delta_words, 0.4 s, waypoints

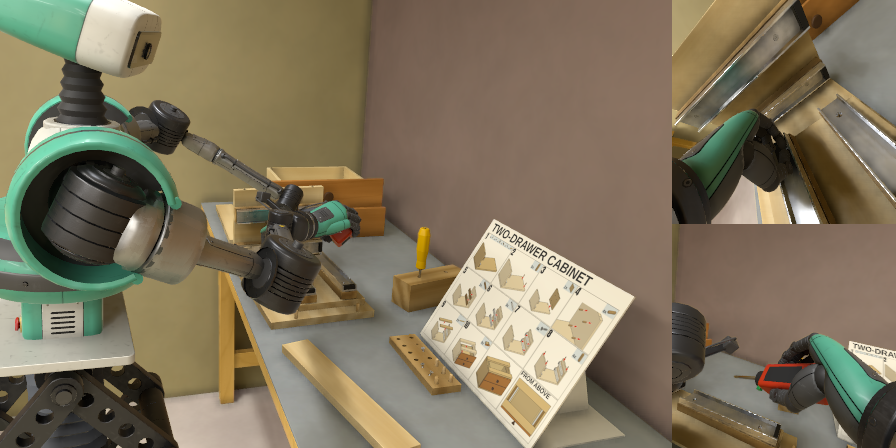R 27 443 1383, 28 65 71, 72 -63 28, 36, tips 15 19 125, 21 69 125, 5 69 125, -12 70 121, -28 65 109. L -108 593 1549, 1 100 0, 32 0 -95, 0, tips 17 -38 107, 19 -53 108, 6 -43 74, -10 -40 66, -21 -39 60. Base. Camera 646, 2 30 95, 100 -5 0

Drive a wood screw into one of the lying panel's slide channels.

R right 0 close 15t505545482i499476491m500486494r500494499l500500500 L left 1 down 3 near 1 tipaway 0t501497497i501504497m500500497r500500497l500500498 B500500500
